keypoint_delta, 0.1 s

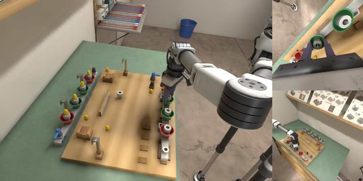R 192 558 646, 0 100 0, -63 0 -77, 38. Base. Camera 652, 6 64 77, 100 -9 0

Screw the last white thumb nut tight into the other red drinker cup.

R500488500
